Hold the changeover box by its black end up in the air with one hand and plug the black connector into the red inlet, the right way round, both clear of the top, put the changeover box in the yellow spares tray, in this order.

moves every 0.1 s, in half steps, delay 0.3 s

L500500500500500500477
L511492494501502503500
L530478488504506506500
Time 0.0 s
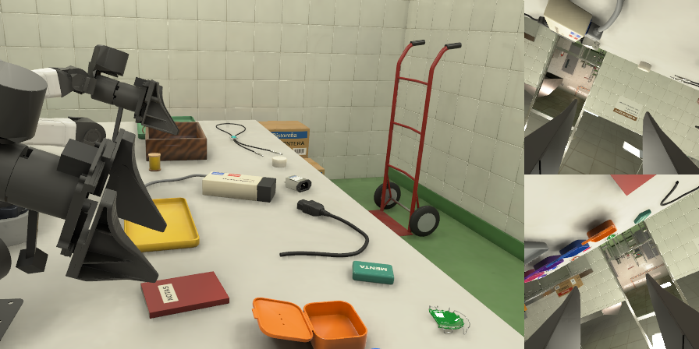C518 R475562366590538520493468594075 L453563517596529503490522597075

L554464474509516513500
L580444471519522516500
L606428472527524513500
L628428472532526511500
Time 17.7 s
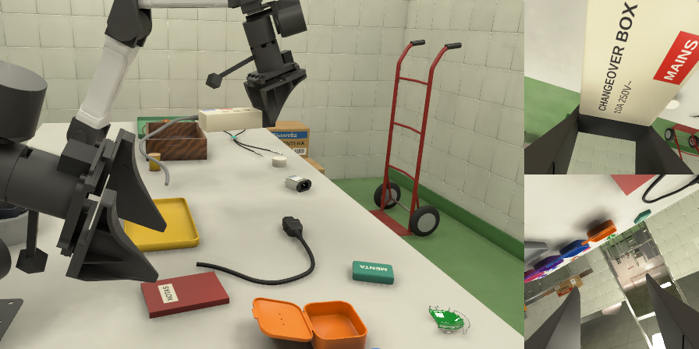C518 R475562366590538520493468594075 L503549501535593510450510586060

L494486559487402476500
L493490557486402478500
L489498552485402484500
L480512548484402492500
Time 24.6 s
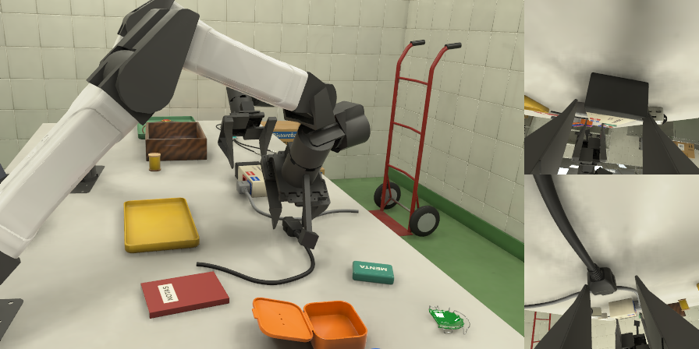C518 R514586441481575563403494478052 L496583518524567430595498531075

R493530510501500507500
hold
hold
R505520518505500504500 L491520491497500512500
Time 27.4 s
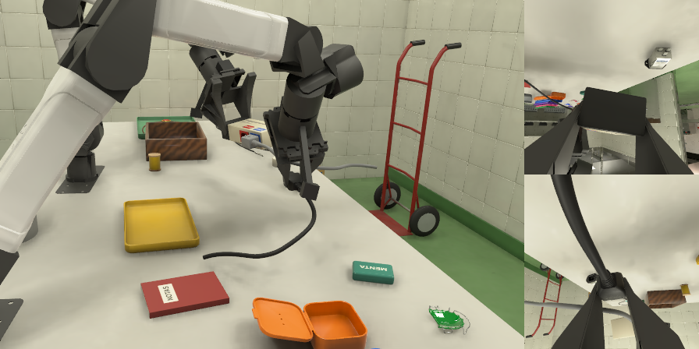C518 R514562441494575566402509481027 L486555499556562445576488564059

R426414450496508489500 L487418434481420469500
R429418454499506484500 L489422439478420467500
R436420457502506481500 L490428442478420467500
R435428454503506479500 L491436445479420470500
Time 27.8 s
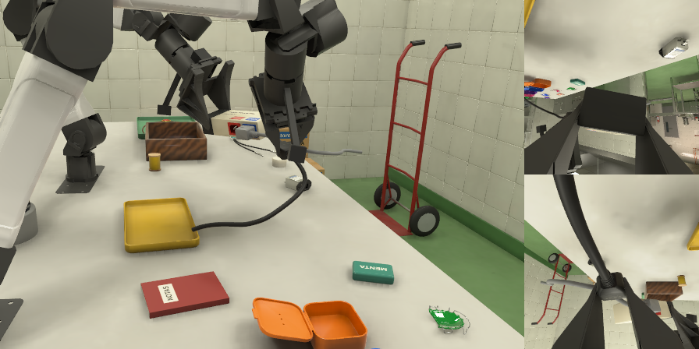C518 R509548437501574567403516483027 L478548483570559459558487580059

R433436453503508479500 L491440445482420472500
R429444454503508479500 L487438443481420469500
R427448457503508479500 L481432441480420467500
R428452464503508479500 L475422440477422460500
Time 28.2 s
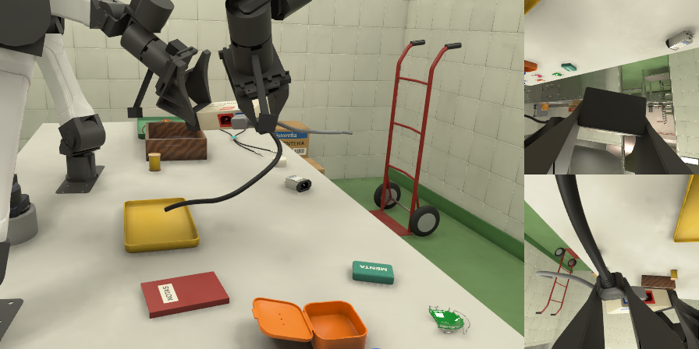C518 R500538431506573568404523484027 L472544471580554473540486591059

R433456473503508479500 L471418444476426458500
R439464485504508482500 L476422458476432458500
R450474494503508484500 L480430471479442459500
R466482506504508486500 L484440486482452463500
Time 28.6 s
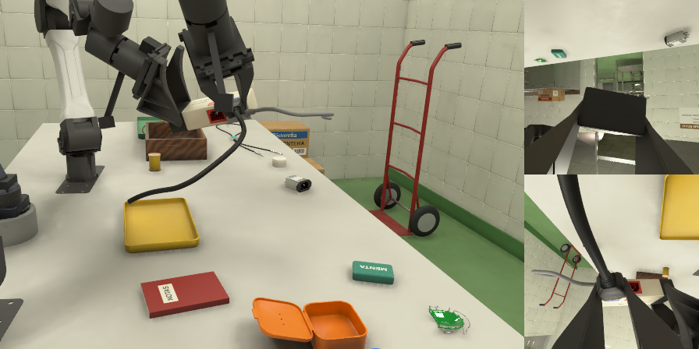C518 R487531424513572568406531486027 L465541457588547495513487598059

R483488517 L487446494487460465500
R499492517 L495454502489470471500
hold
R508494506503508493500
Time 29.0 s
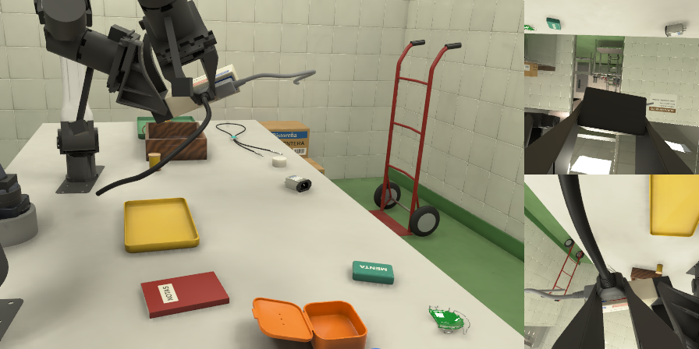C518 R478527422517571569408536486027 L461536448592538508493494600059

hold
L510464507
hold
hold
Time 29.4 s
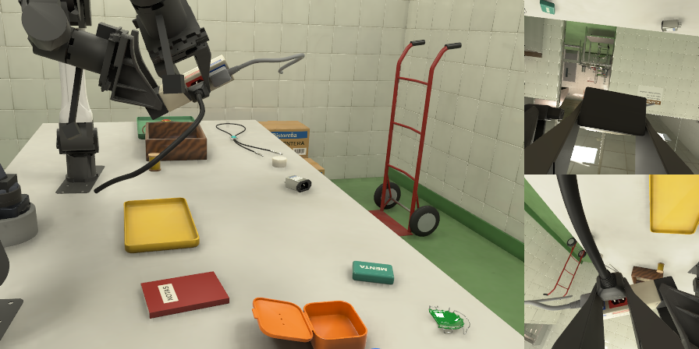C518 R477527424519570569408537488027 L459535448593534516484498599059

hold
R498492514511498494500
R493490525517496492500
R491490533525494490500
R492488540527492489500
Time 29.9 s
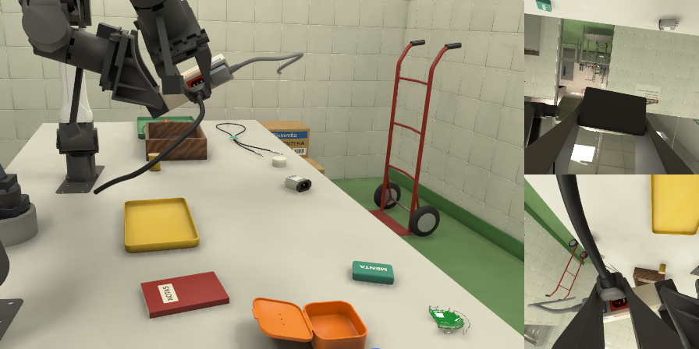C518 R477527424520570568408537489027 L459535449593533517482498598059

R503496546522496490500
R515504549512500493500
R518494551510502493500
R518482546510502493500
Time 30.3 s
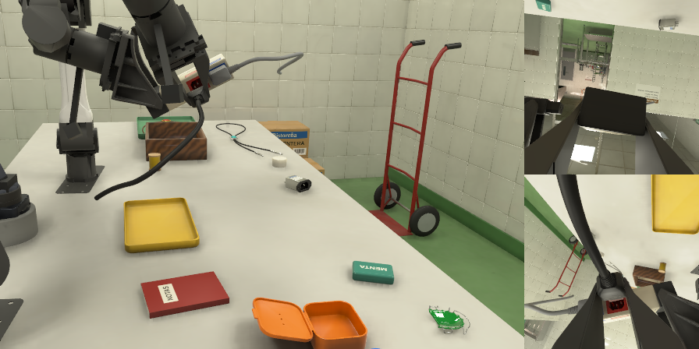C518 R476529426520567571409539489027 L459534449593533517482498598059

R519482535508504493500
R519474526
hold
R517470517
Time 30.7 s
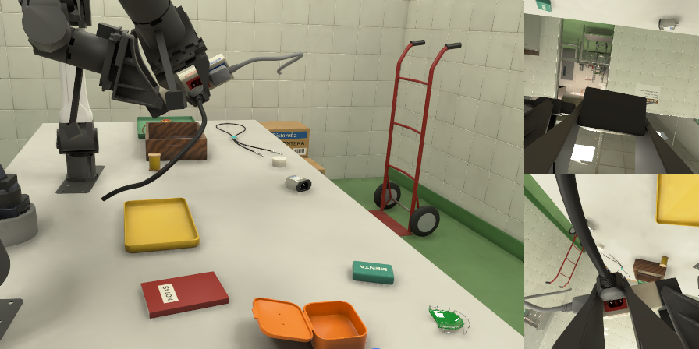C518 R476530431519564574409540489027 L459534449593533517482498598059

hold
hold
R508478502499502493500
R504480491490500493500
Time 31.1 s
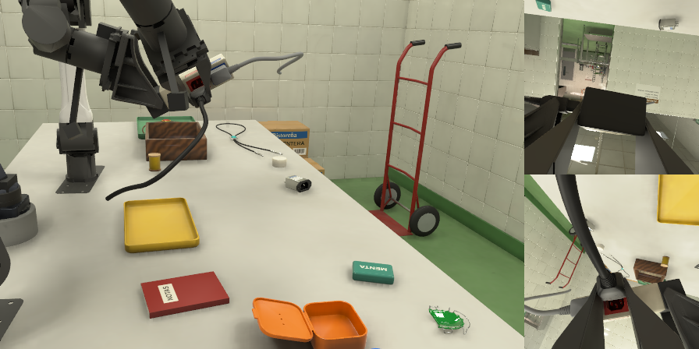C518 R477530432520564574409541490027 L459534449593533517482498598059

R501474487488500492500
R499476488485500495500
R496486494487502500500
R493496501489504504500
hold
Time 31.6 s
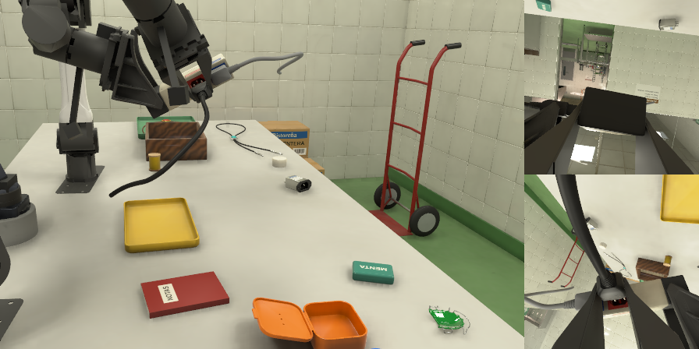C518 R477527432522564574410543490027 L459534449593533517482498598059

hold
hold
hold
R499494502504502500500
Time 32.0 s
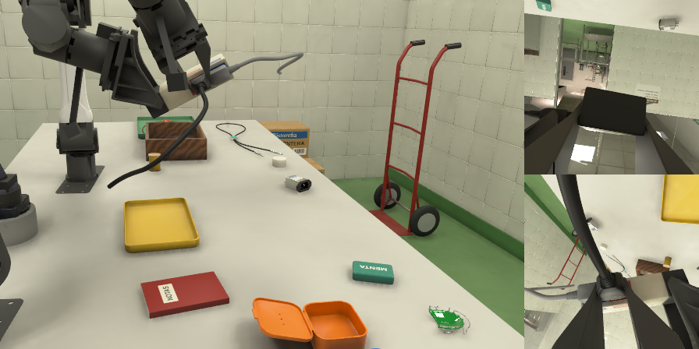C518 R477525432522566572411543488027 L459534449593533517482498598059

R498490504512502499500
R497492505516500499500
R498492508519500498500
R497490512
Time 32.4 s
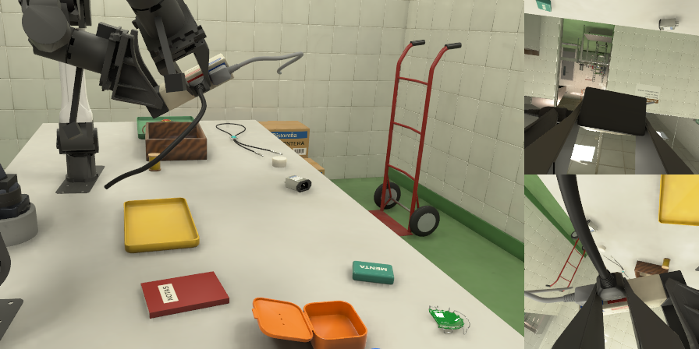C518 R476526432522566571410542489027 L459534449593533517482498598059

R500486518519500498500
R505496522512500497500
R507504528508502497500 L512466499
R505488536511498496500 L511468492494496484500
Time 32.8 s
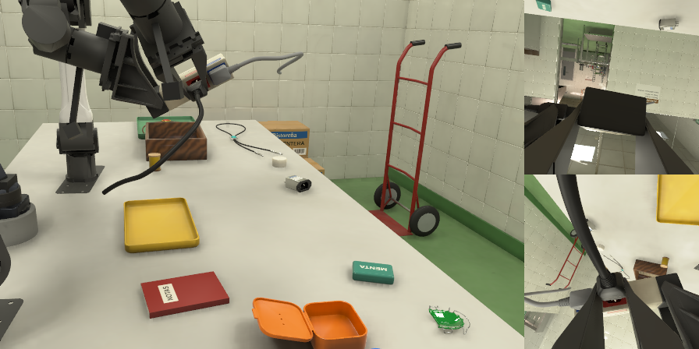C518 R476527432522564573410542490027 L459534448593533517482498598059

R506466545517496492500 L509470485491498487500
R505458551519494491500 L508472477488498488500
R504454553521492492500 L507474470485500489500
R506456549
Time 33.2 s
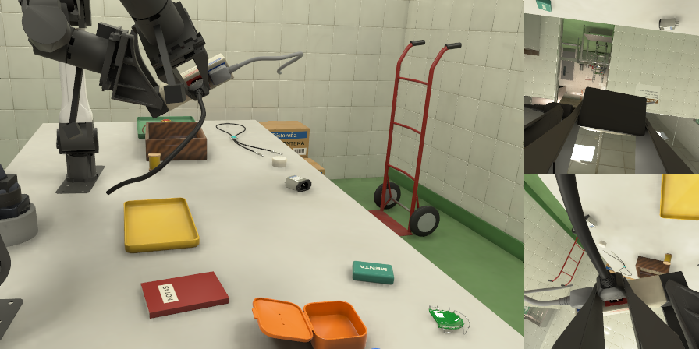C518 R476527434522562575410543490027 L459534448593533517482498598059

L508474468
hold
hold
hold
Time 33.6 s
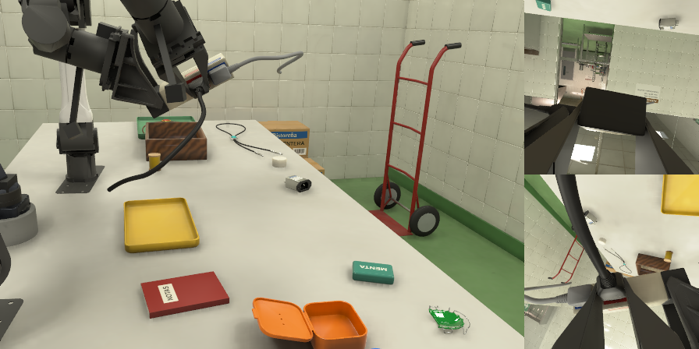C518 R476527436521561576410543491027 L459534448593533517482498598059

R489448566524476491500 L501478445476504491500
R474434589529462489500 L496480423466510493500
R459414616539448487500 L490482398457514498500
R444394639551438486500 L486484374447520500500
R430374659563430483500 L480484349439524502500
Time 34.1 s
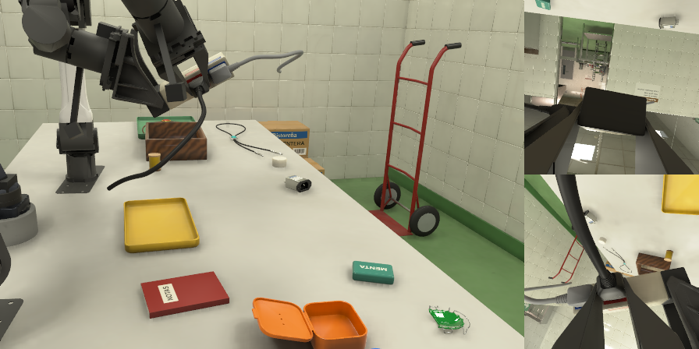C518 R475526436521561576410543490027 L459534449593533518482498598059

R416356670573424481500 L473484326431530505500
R406336688582418476500 L467482301421534507500
R395316705591412472500 L460478278414540508500
R379296717600402470500 L452474254405546511500
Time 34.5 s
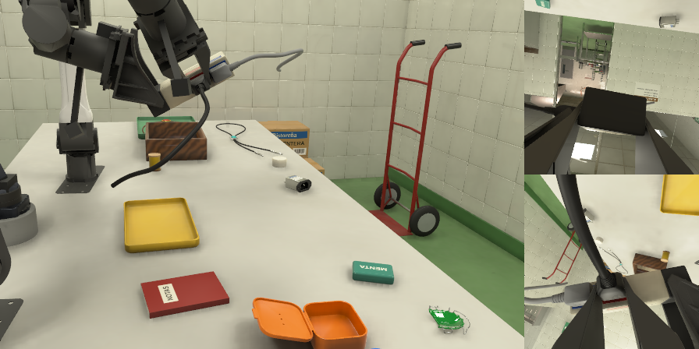C518 R475526439518562576411543486027 L459534448593533517482499598059

R364278728608394467500 L443472235398552514500
R363276723610392468500 L442472232397552513500
R361276717 L442472232
R357270711614396469500 L442472232396552515500
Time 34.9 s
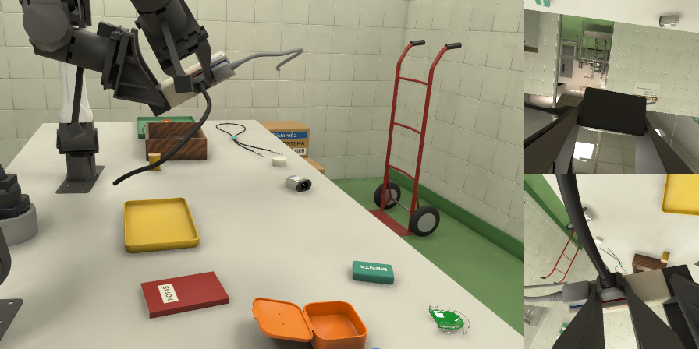C518 R475525441517562577412544485027 L459534448593533517482500598060

R357268702615400472500 L442474237398550516500
R377286687607410475500 L450478258405546513500
R400310672597422477500 L460482285413540510500
R412332655588430482500 L469484311424534506500
R422356638577438485500 L479486338434528504500
R432384616564446490500 L487486363444522502500
R442412595550454492500 L493486388453516500500
R454438569539464496500 L498484415463512498500
R465462546527476499500 L502480439472506494500
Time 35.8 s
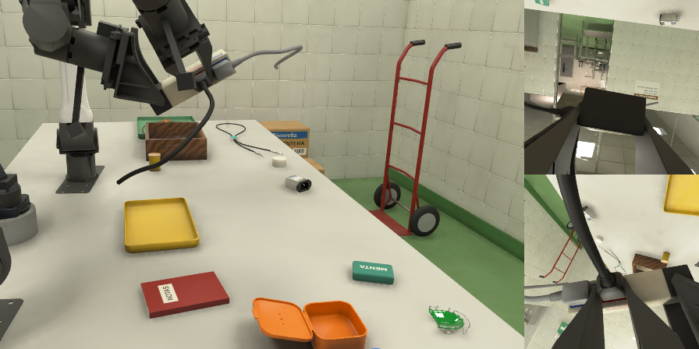C518 R476524440518562576412545484027 L459534448593532517482498598060

R475482519517484501500 L506478463482502492500
R483500494505494503500 L508474488492498489500
R489518471493502506500 L512470512501494487500
R494530451483510508500 L515464534511490485500
R496532447481512507500 L515462538512488484500
R491528454483508508500 L513464533
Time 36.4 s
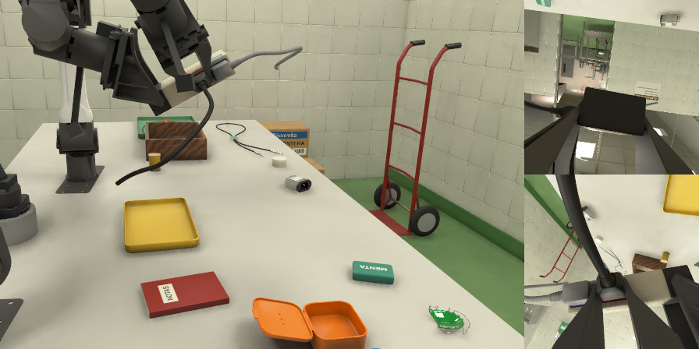C518 R476525439519563575412545484027 L459534448593532517483498598060

R488516474492502507500 L510468516504492486500
R484504492499496506500 L509470500497494488500
R484500497502494505500 L511470496494496489500
R484500497
L511470496
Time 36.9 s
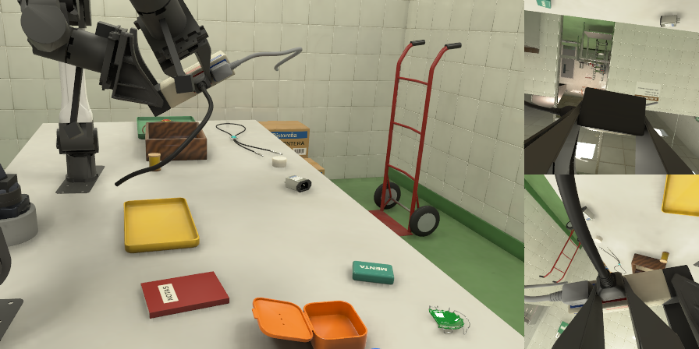C518 R476526439519563575412545485027 L459534449593532518482498598060

hold
hold
R486500496500496504510
R486500496500496504507
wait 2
R488496492501498503500
R490476480501498498500 L512468499495496487500
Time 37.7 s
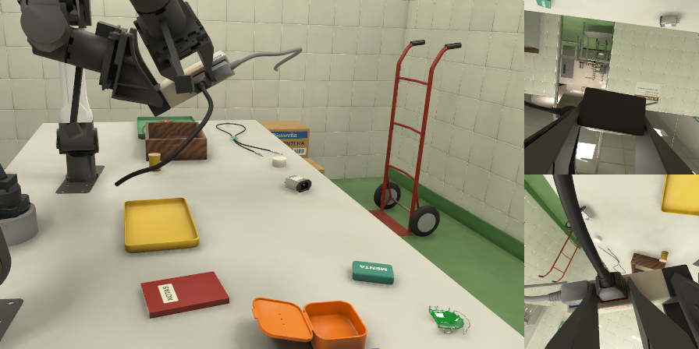C518 R476526439518563575412544484034 L459534449593532518482498598060

R487452461502498496500 L513464500494494484500
R480428435
R472406409 L514464502
R463402386505498494500 L513464510493500488500
R454422368504496497540 L512464521493508492500
R452470363496494505540 L512470526491520496500
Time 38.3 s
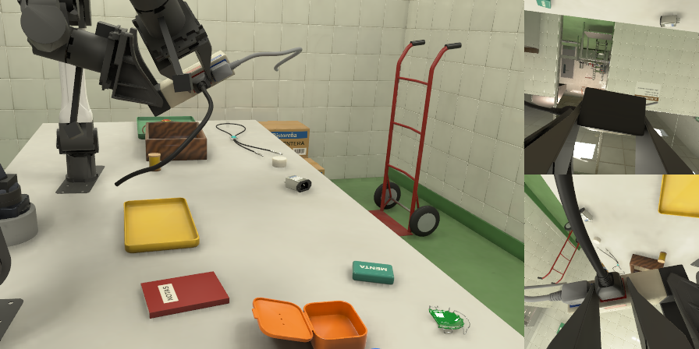C518 R476523435519564575412544485034 L459534449593532518482498598060

R455514371492492512537 L511476529490530498500
R459536395 L512478521490540498500
R463544419 L514484504492550498500
R464540450 L512488493492556498500
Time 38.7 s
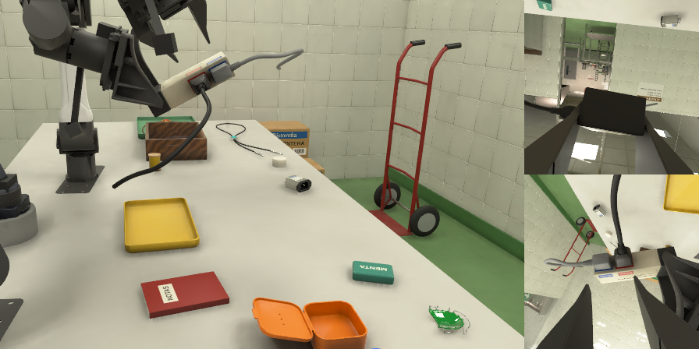C518 R475510417525560576413549490071 L459534452593534514486496599060

L513488486494560499500
L512486484493564497500
R477510498 L511484481494566495500
L509486480493566492500
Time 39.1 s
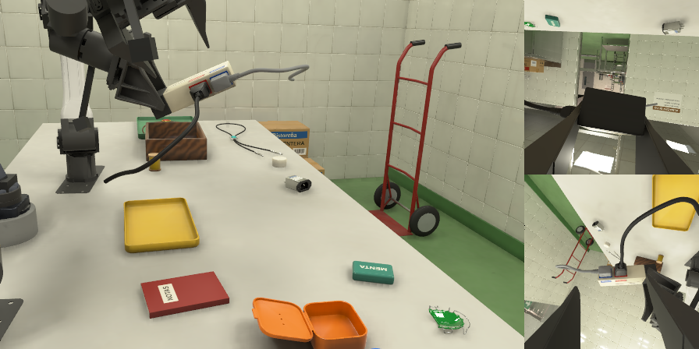C518 R473514405524563574412546489075 L460537457593538500502496600060

L507486477494568493500
L504488473495570491500
L502488472495570491500
L501492470495572491500
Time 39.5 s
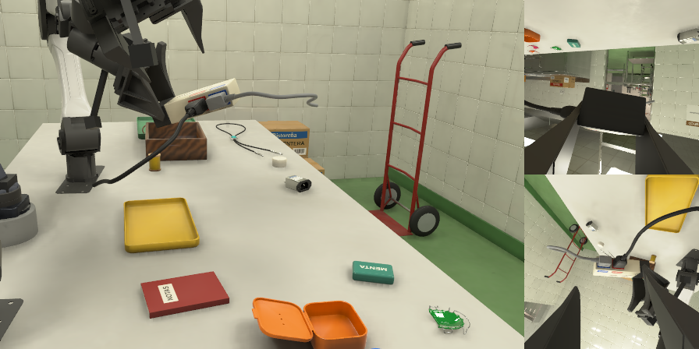C518 R472515404520563575412545485075 L460541459588543479527494596060

L499496469495572491500
L500510467497570496500
L499524464500570500500
L502524463499570502500
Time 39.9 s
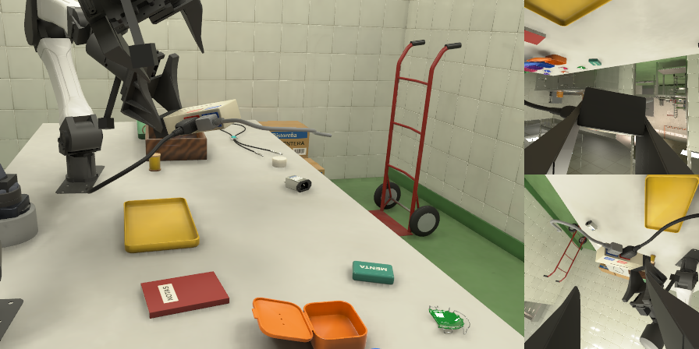C518 R472515404520563575412545485075 L461546461577550460551492586060

L502526463501572503500
L498526466498574504500
L493522468498576504500
L488520468496576505500
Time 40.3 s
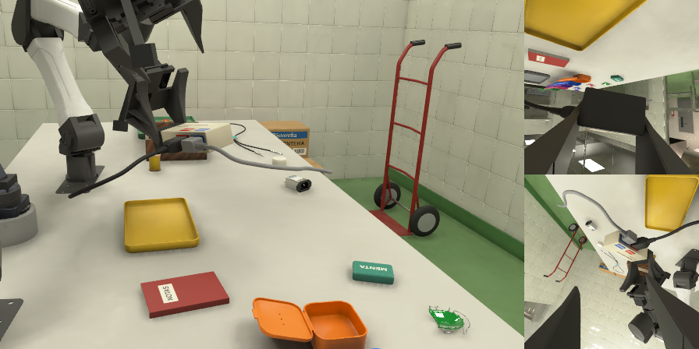C518 R472515404520563575412545485075 L460554461558558443573493568060

L488518468494574504500
L495522469489564499500
L498532471486552496500
L504538473
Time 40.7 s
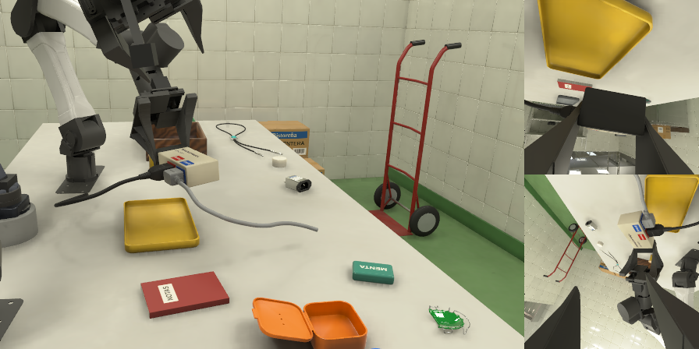C518 R472515404520563575412545485075 L459565460534566433589500545060

L506540474
L508530477
L512514479
hold
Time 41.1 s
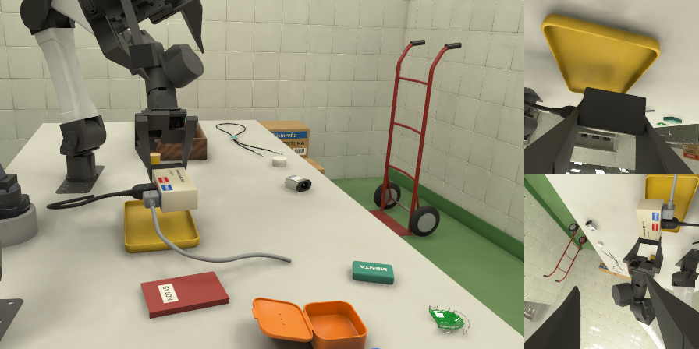C518 R472515404520563575412545485075 L457572459517568428596504526060

L522482477484510486500
hold
hold
L512494479488502492500
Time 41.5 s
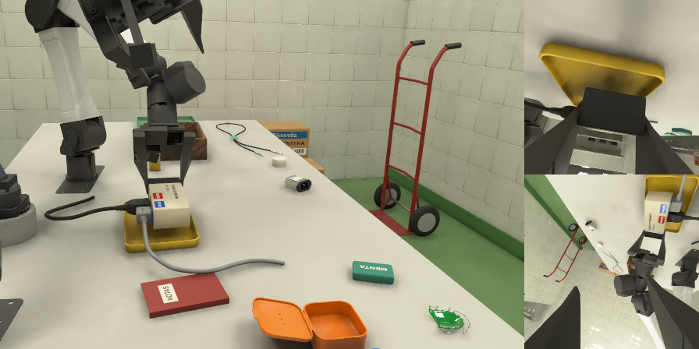C518 R472515404520563575412545485075 L456578459514568428597505523060

L509502476490498493500
L508514473490496493500
L507524477
L510524478
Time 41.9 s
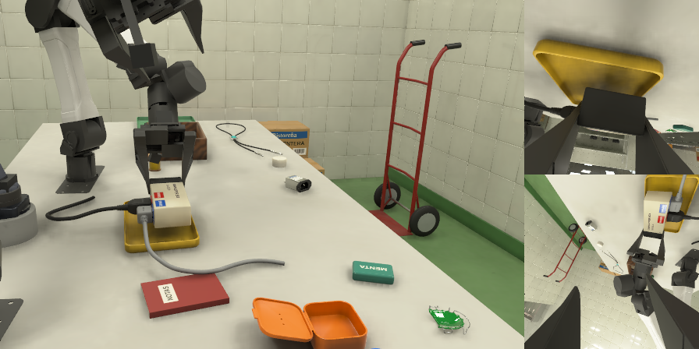C518 R472515404520563575412545485075 L457577459515567427597503522060

L514524484492496494500
L510528493497496496500
L502532501503494499500
L501526503
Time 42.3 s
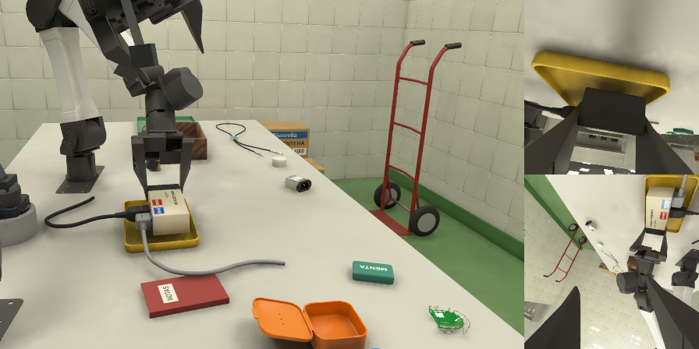C518 R472515404520563575412545485075 L455582458515567427597504524060

L498524504504496502500
hold
hold
L497524505505498503510
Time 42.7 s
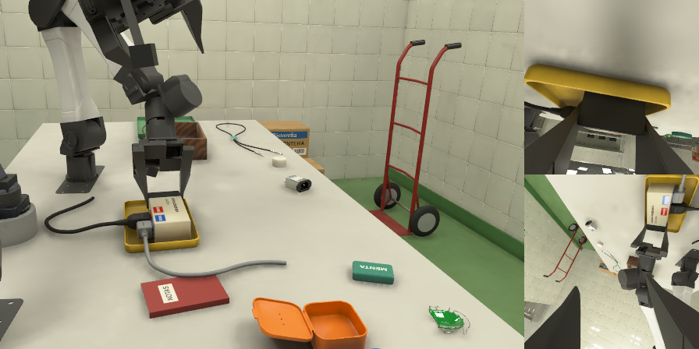C518 R472515404520563575412545485075 L455584457516566427597504525060

L497522505505498503509
hold
hold
L501494503502498496500
L509456500499498493500
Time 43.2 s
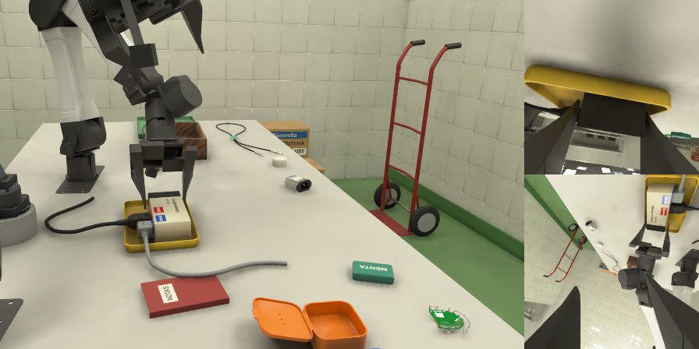C518 R472515404520563575412545485075 L455585457516567427597504525069

L511416501496498489500
L509382504494502489500
L507364514493504488500
L495376531
L475408548500504500506
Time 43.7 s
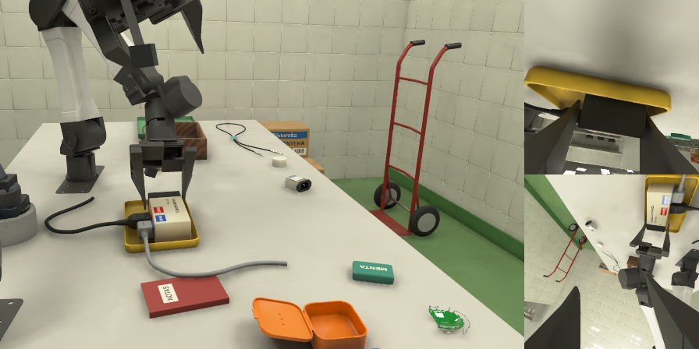C518 R472515404520563575412545485075 L455582458517566427597504525069

L461442555
L458464547
hold
hold
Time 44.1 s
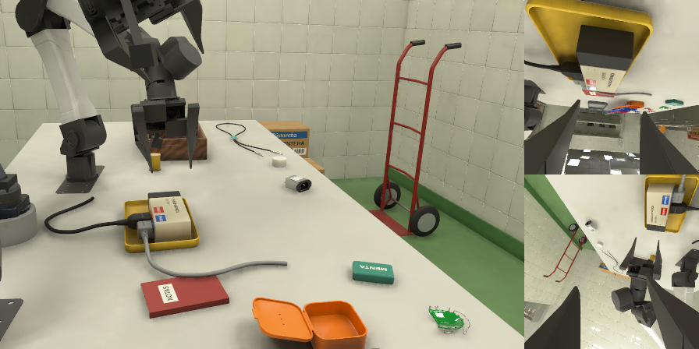C518 R472515404520563575412545485075 L459565460523562425596496526075

hold
hold
hold
hold
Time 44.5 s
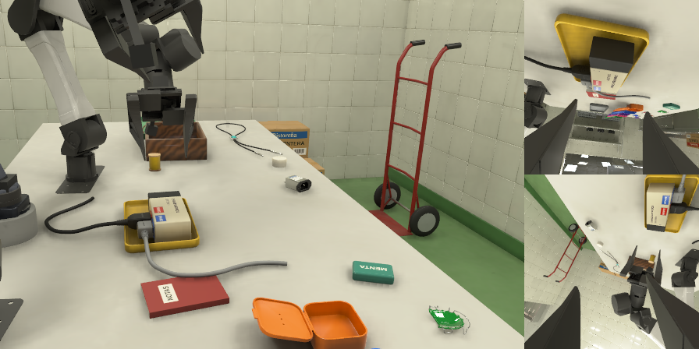C518 R472515404520563575412545485075 L455563466519565427597500526075

hold
hold
hold
hold
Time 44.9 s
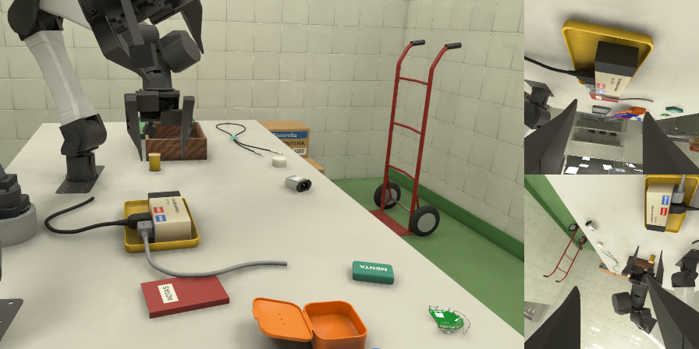C518 R472515404520563575412545485075 L454563466518566427597501525075

hold
hold
hold
hold
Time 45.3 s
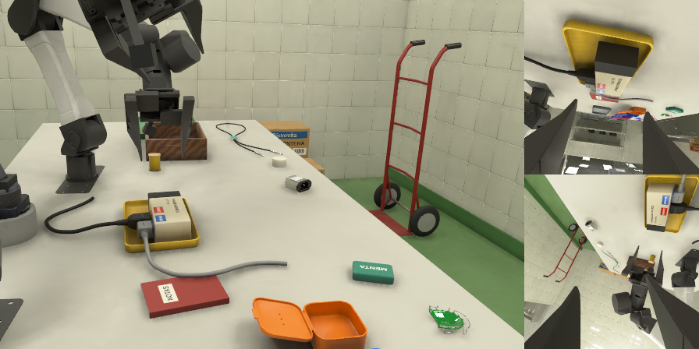C518 R472515404520563575412545485075 L454563466518566427597501525075

hold
